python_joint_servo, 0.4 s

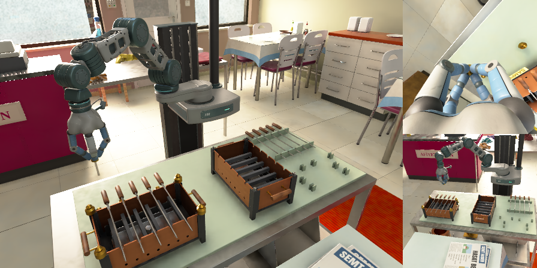R joints 87 -33 37 75 0 67 -54, 346 -541 158, 0 0 -100, 100 0 0, 9, tips 0 -14 156, 13 0 157, 0 14 157, -14 0 157. Torso joints 575. Base. Camera 1155 -561 623, -78 40 -49, 48 88 -3
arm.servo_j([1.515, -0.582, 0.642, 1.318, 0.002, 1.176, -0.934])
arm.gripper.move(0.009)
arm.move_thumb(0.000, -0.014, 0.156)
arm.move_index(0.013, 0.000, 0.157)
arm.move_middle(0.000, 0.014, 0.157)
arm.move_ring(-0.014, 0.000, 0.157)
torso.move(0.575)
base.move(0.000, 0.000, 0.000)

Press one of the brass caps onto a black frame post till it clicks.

arm.servo_j([1.466, -0.768, 0.385, 1.673, -0.003, 1.085, -0.694])
arm.gripper.move(0.000)
arm.move_thumb(0.000, 0.004, 0.145)
arm.move_index(-0.014, 0.000, 0.139)
arm.move_middle(0.000, -0.014, 0.138)
arm.move_ring(0.012, 0.000, 0.139)
